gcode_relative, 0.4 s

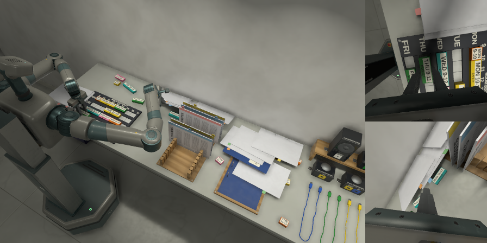R 623 -459 153, 51 1 -86, -77 -43 -46, 0. L 336 32 54, 0 0 -100, 100 -1 0, 35. Base. Camera -362 -1117 1387, 56 29 -77, 48 -88 2

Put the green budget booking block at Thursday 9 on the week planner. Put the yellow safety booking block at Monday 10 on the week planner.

T1 G91 G1 X12.4 Y-47.2 Z-47.4 A10.1 B-1.9 C-14.3 S0.0
T2 G91 G1 X0.0 Y0.0 Z0.0 A0.0 B0.0 C0.0 S0.1
